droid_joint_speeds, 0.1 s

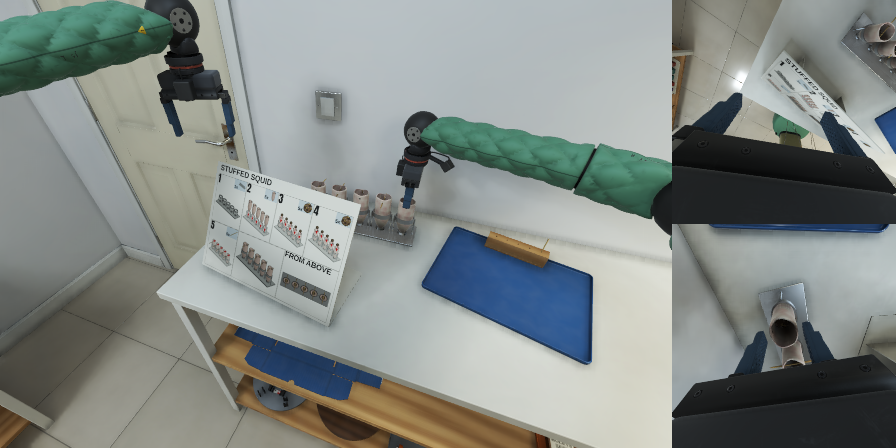R joints 85 41 -88 90 86 -88 -21, 871 -213 142, 0 1 -100, -94 34 0, 50. L joints 106 50 -92 97 -79 98 -133, 805 299 375, 0 0 -100, 0 -100 0, 110. Torso joints 725. Base. Camera 151 0 635, 77 0 -63, 0 -100 0

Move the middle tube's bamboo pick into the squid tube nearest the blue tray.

[-0.05, 0.00, 0.00, -0.01, -0.04, 0.04, 0.00, 0.54, 0.00, 0.00, 0.00, 0.01, 0.00, 0.00, 0.00, 0.00, 0.001, 0.000, 0.000, 0.00]
